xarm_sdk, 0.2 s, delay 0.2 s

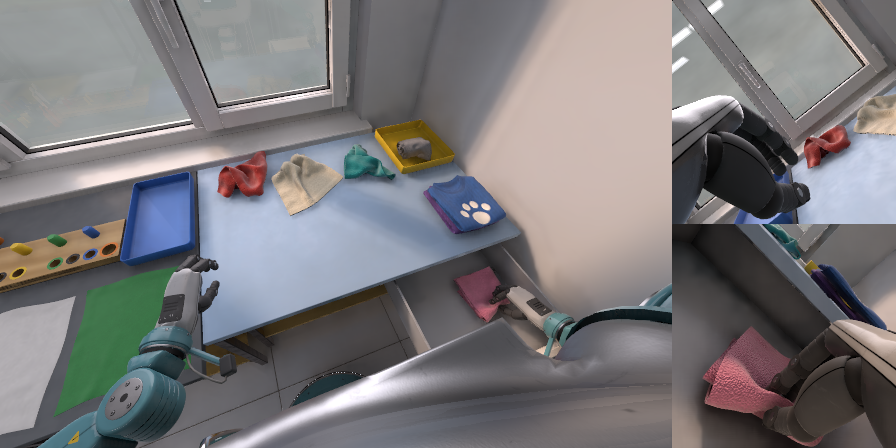R 206 -526 619, 33 0 -94, 94 0 33, 5, tips 11 30 124, 22 49 125, 4 53 126. L 426 141 847, 61 -18 -77, -77 10 -63, 20, tips 15 -29 124, 21 -64 125, 4 -64 125. Base. Head -20 54. Camera 154 -25 1307, 55 -20 -81, -34 -94 0
right.set_servo_cartesian([205.6, -525.6, 618.8, 160.7, 0.1, 90.0])
right.set_gripper_position(48)
right.move_thumb(10.6, 30.5, 124.4)
right.move_index(21.8, 49.0, 125.2)
right.move_middle(4.2, 52.8, 125.9)
left.set_servo_cartesian([425.7, 140.7, 847.4, -140.5, -4.7, -101.0])
left.set_gripper_position(180)
left.move_thumb(15.2, -29.0, 124.5)
left.move_index(21.3, -64.4, 125.3)
left.move_middle(3.9, -64.4, 125.3)
base.move(0.0, 0.0, 0.0)
head.move(-20.1, 54.5)

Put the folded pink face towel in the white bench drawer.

right.set_servo_cartesian([203.0, -525.8, 619.0, 161.1, 0.0, 90.0])
right.set_gripper_position(0)
right.move_thumb(15.6, 39.5, 122.4)
right.move_index(20.8, 49.0, 124.7)
right.move_middle(4.2, 53.8, 124.9)
left.set_servo_cartesian([425.6, 140.4, 847.6, -140.5, -4.7, -101.0])
left.set_gripper_position(182)
left.move_thumb(15.2, -28.5, 124.7)
left.move_middle(3.9, -65.1, 125.3)
